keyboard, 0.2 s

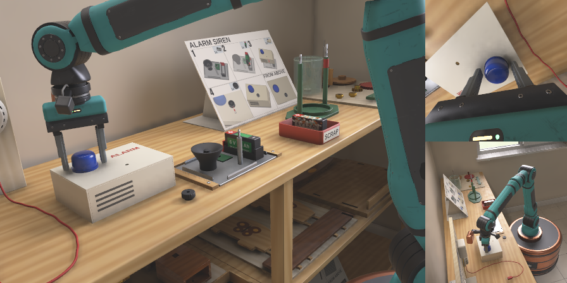R -274 272 719, 0 100 0, -92 0 -40, 62. Camera 358, -2 33 94, 100 6 0

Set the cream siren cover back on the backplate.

> x29
